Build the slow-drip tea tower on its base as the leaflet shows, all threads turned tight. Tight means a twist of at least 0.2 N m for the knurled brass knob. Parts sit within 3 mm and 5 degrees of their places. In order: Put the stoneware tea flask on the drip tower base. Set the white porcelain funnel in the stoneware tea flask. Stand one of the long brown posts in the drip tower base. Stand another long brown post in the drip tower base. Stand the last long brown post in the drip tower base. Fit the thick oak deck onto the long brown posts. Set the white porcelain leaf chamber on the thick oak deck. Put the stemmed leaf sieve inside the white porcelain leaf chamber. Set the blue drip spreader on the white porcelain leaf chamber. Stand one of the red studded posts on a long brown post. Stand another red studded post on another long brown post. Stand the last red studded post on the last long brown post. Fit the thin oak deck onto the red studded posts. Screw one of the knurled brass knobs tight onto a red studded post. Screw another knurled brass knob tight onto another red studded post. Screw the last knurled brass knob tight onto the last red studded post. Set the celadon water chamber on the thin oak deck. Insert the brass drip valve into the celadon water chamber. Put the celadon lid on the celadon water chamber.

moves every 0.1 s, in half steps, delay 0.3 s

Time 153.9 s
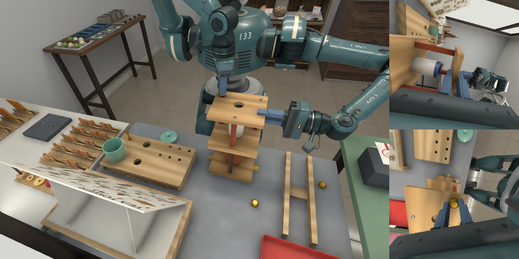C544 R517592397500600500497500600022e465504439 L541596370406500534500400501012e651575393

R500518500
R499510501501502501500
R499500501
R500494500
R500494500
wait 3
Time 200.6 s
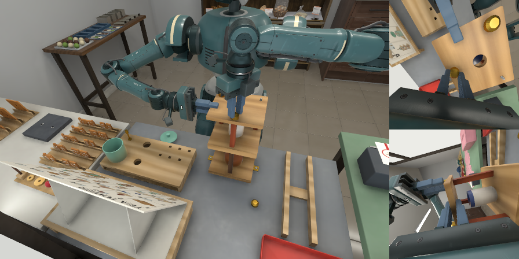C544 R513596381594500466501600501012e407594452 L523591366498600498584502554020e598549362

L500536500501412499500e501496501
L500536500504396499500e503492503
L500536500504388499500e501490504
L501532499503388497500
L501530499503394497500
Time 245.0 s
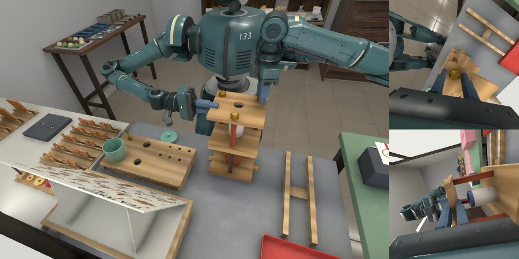C544 R513596380594499466501600501012e407594452 L547594385500600500494500400035e616561364

L500498500499386499500
L501500501500382500500e508474511
L500500500500380500500
L500500500500380500500
L500500500500382500500e510476510
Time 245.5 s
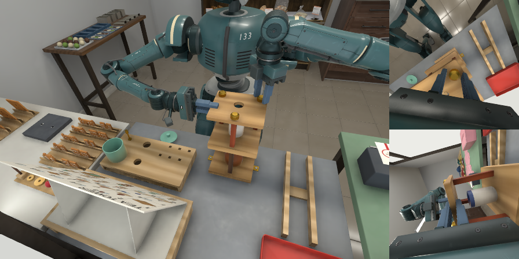C544 R513596380594499466501600501012e407594452 L547594385500600500547500412035e617558365

L500500500500382500500
L500498500500382500500
L500500500500382500500e508478511
L500500500500382500500
L500500500500380500500
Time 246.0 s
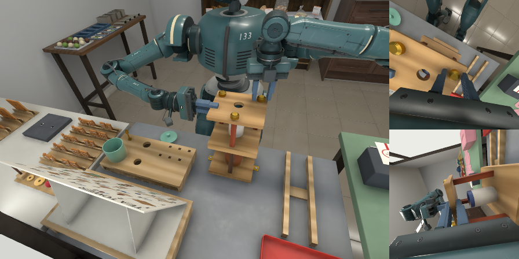C544 R513596380594500466501600501012e407594452 L547594385500600500600500502035e619552368

L500500500500380500500e507476513
L500500500500382500500
L501498501500382500500
L500498500500382500500
L500500500500382500500e504474516
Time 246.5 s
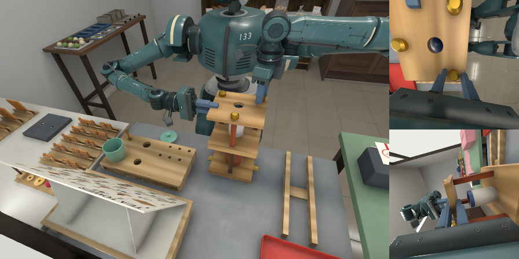C544 R513596380594500466501600501012e407594452 L547594385499600500545501590035e621546371

L500500500500380500500
L500500500500380500500
L500500500500382500500e500474514
L500500500499382499500
L500500500500382500500
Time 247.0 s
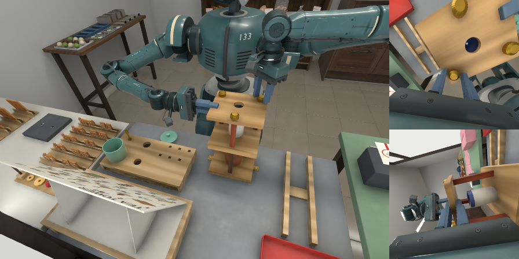C544 R513596380594499466501600501012e407594452 L547594385499600499441500581035e622540375

L500500500500382500500e501474518
L501500499500390500479
L500500500500430500500
L500500500500472500500
hold
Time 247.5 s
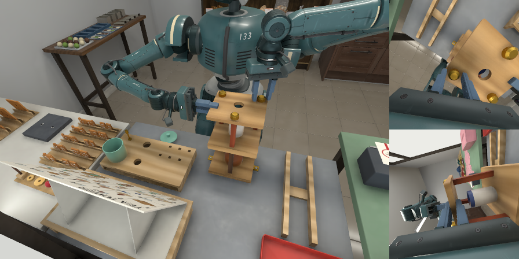C544 R513596380594500466501600501012e407594452 L547594385499600499401499486035e622533379

hold
L500498500
L500496500500500500500
L500496500500490500500
L500498500500482500500
L500498500500486500500
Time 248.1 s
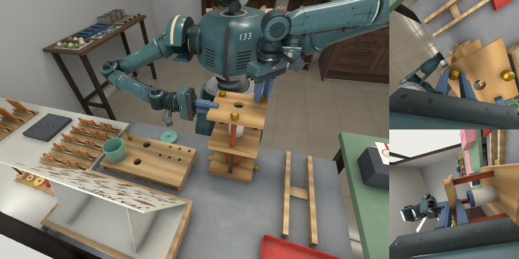C544 R513596380594499466501600501012e407594452 L547594385500600499411499455025e622531380

L500498500500494500500
hold
hold
L500502500
L500506500
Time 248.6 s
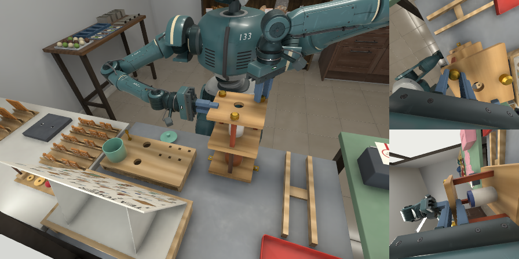C544 R513596380594500466501600501012e407594452 L547594385500600499415499447025e622531380

L501506501
L501506501500508500500
L500506500500548500500e502510493
L500506500500594500500
L500506500500616500500
L503506500500622500500e503528483
L501506501500622500500
L501506501501622499500
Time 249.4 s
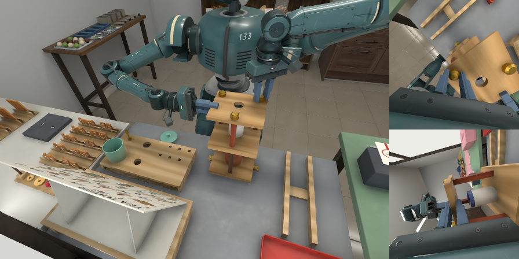C544 R513596380594499466501600501012e407594452 L547594385500600499402499478025e622533379

L500506500501622499500e496526484
L500506500501622499500
L501506501500622500500
L501506501500624500500e499524487
L501506501500624500500
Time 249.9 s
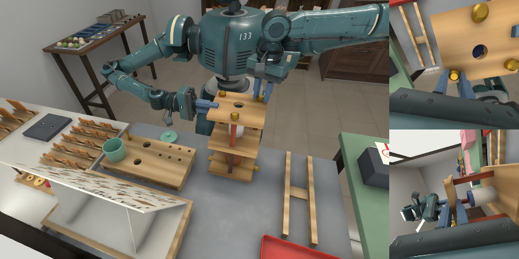C544 R513596380594499466501600501012e407594452 L547594385499600499436500577025e622540375

L500506500500622500500
L500506500501622499500e496524487
L501506501501622499500
L501506501500624500500
L501506501500624500500e496522490
